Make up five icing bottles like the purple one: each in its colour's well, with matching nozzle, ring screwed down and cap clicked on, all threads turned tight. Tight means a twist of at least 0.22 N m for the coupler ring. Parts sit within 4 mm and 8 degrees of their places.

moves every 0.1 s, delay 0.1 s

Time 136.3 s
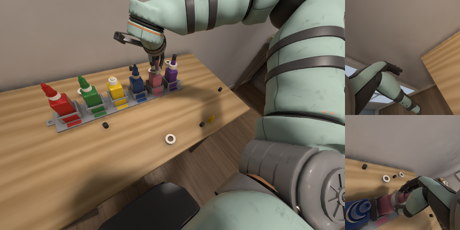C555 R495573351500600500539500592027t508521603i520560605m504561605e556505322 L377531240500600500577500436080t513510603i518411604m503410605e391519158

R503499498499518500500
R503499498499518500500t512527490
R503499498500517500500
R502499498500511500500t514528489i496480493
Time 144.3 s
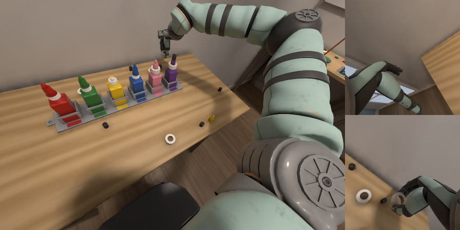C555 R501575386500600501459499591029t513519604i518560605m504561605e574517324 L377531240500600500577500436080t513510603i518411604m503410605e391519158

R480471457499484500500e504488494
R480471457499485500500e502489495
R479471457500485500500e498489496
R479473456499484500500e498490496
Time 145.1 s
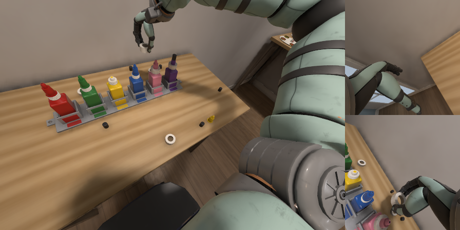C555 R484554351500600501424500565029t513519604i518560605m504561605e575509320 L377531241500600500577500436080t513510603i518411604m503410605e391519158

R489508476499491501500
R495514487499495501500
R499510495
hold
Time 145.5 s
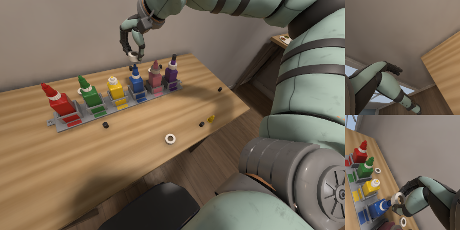C555 R478557340500600500416500554029t513519604i518560605m504561605e573509321 L377531241500600500577500436080t513510603i518411604m503410605e391519158

hold
hold
hold
hold
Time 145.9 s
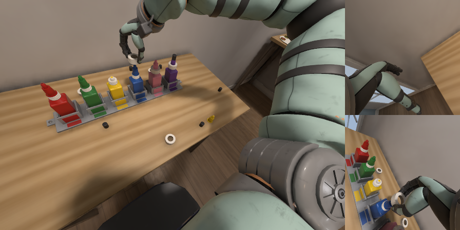C555 R478557340500600500415500553029t513519604i518560605m504561605e572509321 L377531240500600500577500436080t513510603i518411604m503410605e391519158

R501499501
hold
hold
R502498499
hold
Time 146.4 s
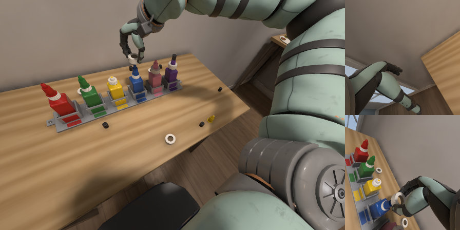C555 R478558340500600500416500553029t513519604i518560605m504561605e573509321 L377531240500600500577500436080t513510603i518411604m503410605e391519158

R501499499
R500505499
R499511499501501499500
R500514500
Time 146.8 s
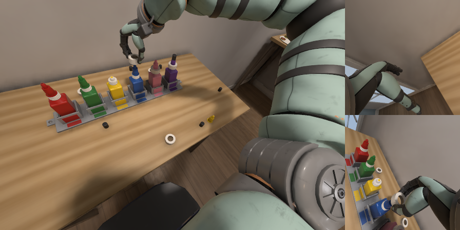C555 R478560340500600500416500554029t513519604i518560605m504561605e572510322 L377531240500600500577500436080t513510603i518411604m503410605e391519158

R501514500500500500500
R501514499
R501513499
R501513499
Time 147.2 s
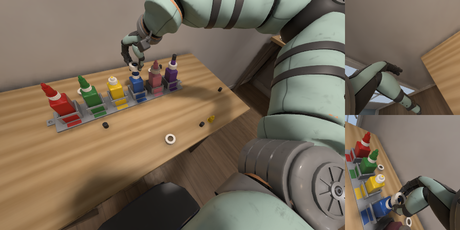C555 R478566340500600500416500554029t513519604i518560605m504561605e571512323 L377531240500600500577500436080t513510603i518411604m503410605e391519158

R501511499
R501506499
hold
hold
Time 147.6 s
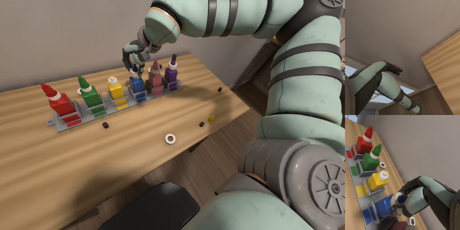C555 R478570340500600500416500554029t513519604i518560605m504560605e571514324 L377531240500600500577500436080t513510603i518411604m503410605e391519158

hold
R501500500500521500500e488492500
R501500500500543500500
R500500500500551500500
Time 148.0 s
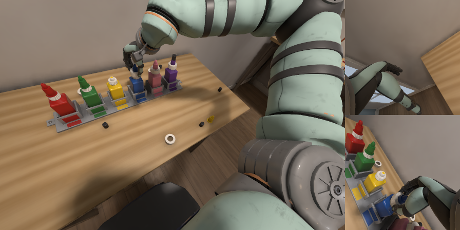C555 R478571340500600500436500577028t512519604i518560605m504560605e566511324 L377531241500600500577500436080t513510603i518411604m503410605e391519158

R501500500500552500500
R502500500501553500500
R502500500501553500500
R502500500500552500500
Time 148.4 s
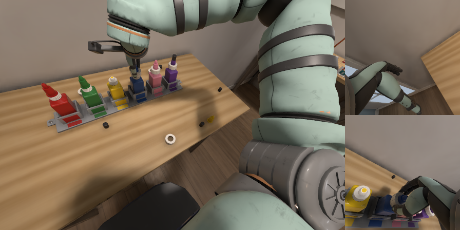C555 R478571341500600500500500600028t512519604i518560605m504560605e553506323 L377531241500600500577500436080t513510603i518411604m503410605e391519158

R502500500500552499500
R502500500500552499500
R502500499500552500500
R503500499500552500500t503518495i499489497m500493497
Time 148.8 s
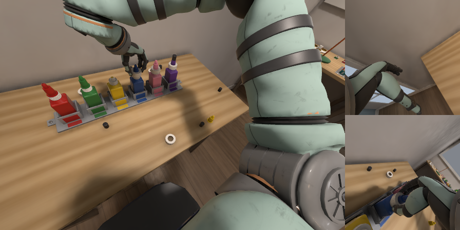C555 R478571341500600500578500563029t512519604i518560605m504560605e531505320 L377531241500600500577500436080t513510603i518411604m503410605e391519158

R503500499500552500500
R502500499500552500500
R502500499500551500500
R502500498500551500500
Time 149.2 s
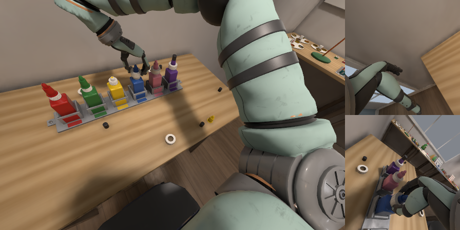C555 R478571341500600500600500490028t513519604i518559605m503560604e522510319 L377531241500600500577500436080t513510603i518411604m503410605e391519158

R502500498500552500500
R502500498500552500500
R502500498500552500500
R502500498500552501500e525524517
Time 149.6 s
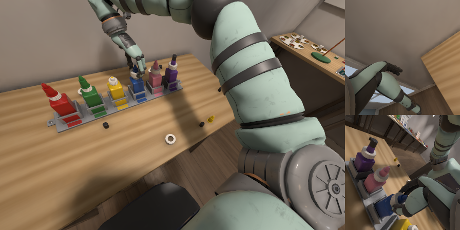C555 R478571341501600501564500423028t514519604i518559605m503560604e525519324 L377531240500600500577500436080t513510603i518411604m503410605e391519158

R502500499500552501500
R502500499499552501500t501519495m500495499
R501500498499552501500e542533514
R501500498499552501500
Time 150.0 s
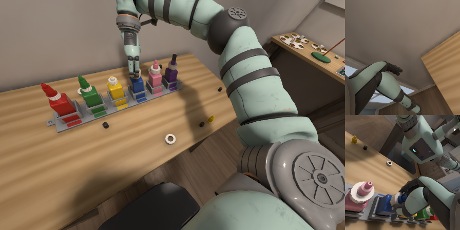C555 R478571340501600501491501400028t513518604i518559605m503560604e542530331 L377531240500600500577500436080t513510603i518411604m503410605e391519158

R501500499499553501500
R501500499500553501500
R501500499500552501500
R500499499499552501500
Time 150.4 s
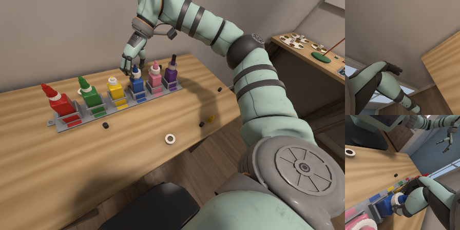C555 R478571340501600502430502429028t513519604i518559605m503560605e557537332 L377531241500600500577500436080t513510603i518411604m503410605e391519158

R500499499499552501500
R500499500500552501500
R500499500500548502500
R501499499500529502500
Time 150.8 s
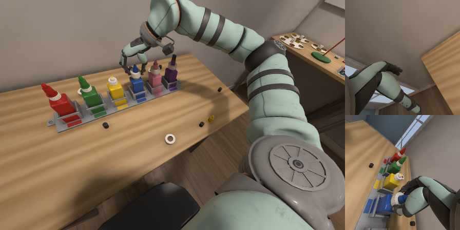C555 R478571340501600500400501507028t513519604i518560605m503560605e573536329 L377531241500600500577500436080t513510603i518411604m503410605e391519158

R501499499500510501500
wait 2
Rt501514497i500492498m501495499
Rt500505499i500497499m500498499
Rt500499500i500501500m500501500
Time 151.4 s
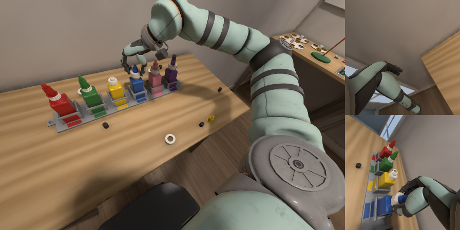C555 R478571340500600500401500516032t512517604i518561605m503562605e573536329 L377531241500600500577500436080t513510603i518411604m503410605e391519158

Rt500499500m500501500
Rt500498500i500502500m500502500
Rt500498500i500502500m500503500
Rt500497500i500503500m500503500
hold
R501499499500497500500t500497500i500502500m500502500
R501499500500478500500t500495500i500505500m500504500
R501499500500457499500
